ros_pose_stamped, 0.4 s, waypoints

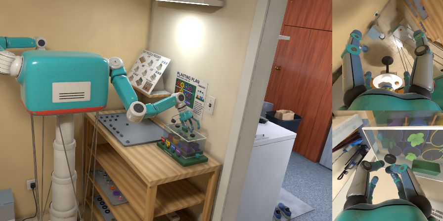R -287 -684 191, -35 -39 -85, 67 -74 6, 24, tips 0 -18 124, 2 0 117, 0 19 124, -42 0 123. L 415 51 365, 0 0 -100, 0 -100 0, 126, tips 0 73 123, 73 0 123, 0 -73 123, -73 0 123. Base. Camera -1593 418 872, 78 -54 -32, -53 -84 12
right_pose: {position: {x: -0.2865, y: -0.6845, z: 0.1915}, orientation: {x: 0.900, y: 0.340, z: -0.242, w: 0.126}}
right_gripper: {position: 0.0243}
right_thumb: {thumb_x: 0.0000, thumb_y: -0.0185, thumb_z: 0.1236}
right_index: {index_x: 0.0024, index_y: 0.0000, index_z: 0.1167}
right_middle: {middle_x: 0.0000, middle_y: 0.0192, middle_z: 0.1238}
right_ring: {ring_x: -0.0425, ring_y: 0.0000, ring_z: 0.1231}
left_pose: {position: {x: 0.4149, y: 0.0512, z: 0.3654}, orientation: {x: 1.000, y: 0.000, z: -0.002, w: 0.001}}
left_gripper: {position: 0.1261}
left_thumb: {thumb_x: 0.0000, thumb_y: 0.0727, thumb_z: 0.1231}
left_index: {index_x: 0.0728, index_y: 0.0000, index_z: 0.1231}
left_middle: {middle_x: 0.0000, middle_y: -0.0728, middle_z: 0.1231}
left_ring: {ring_x: -0.0728, ring_y: 0.0000, ring_z: 0.1231}
base: {forward: 0.0000, left: 0.0000, turn_left: 0.000}

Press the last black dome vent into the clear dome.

right_pose: {position: {x: -0.2999, y: -0.6987, z: 0.1852}, orientation: {x: 0.910, y: 0.345, z: -0.205, w: 0.104}}
right_gripper: {position: 0.0061}
right_thumb: {thumb_x: 0.0000, thumb_y: -0.0104, thumb_z: 0.1234}
right_index: {index_x: 0.0094, index_y: 0.0000, index_z: 0.1227}
right_middle: {middle_x: 0.0000, middle_y: 0.0099, middle_z: 0.1236}
right_ring: {ring_x: -0.0245, ring_y: 0.0000, ring_z: 0.1232}
left_pose: {position: {x: 0.4151, y: 0.0508, z: 0.3653}, orientation: {x: 1.000, y: 0.000, z: 0.000, w: 0.000}}
base: {forward: -0.0004, left: 0.0000, turn_left: 0.000}
